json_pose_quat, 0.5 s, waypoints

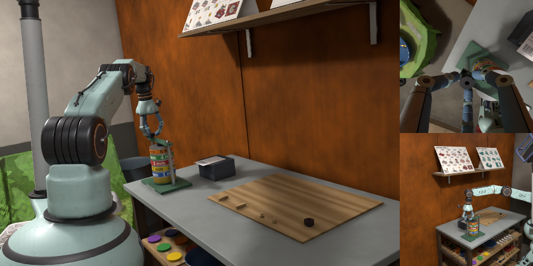R 401 585 212, 4 5 -100, 1 -100 -5, 29, tips 0 -22 145, 22 8 146, -17 15 145. Base. Camera -178 -878 498, 48 86 -19, 85 -50 -12
{"arm": {"position": [0.401, 0.585, 0.212], "rotation": [0.024, -1.000, -0.002, -0.018], "gripper": 0.029, "thumb": [0.000, -0.022, 0.145], "index": [0.022, 0.008, 0.146], "middle": [-0.017, 0.015, 0.145]}, "base": [0.000, 0.000, 0.000]}

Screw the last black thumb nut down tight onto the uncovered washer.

{"arm": {"position": [0.406, 0.556, 0.246], "rotation": [0.028, -0.998, -0.060, -0.023], "gripper": 0.036, "thumb": [0.000, -0.025, 0.146], "index": [0.022, 0.013, 0.147], "middle": [-0.022, 0.013, 0.146]}}
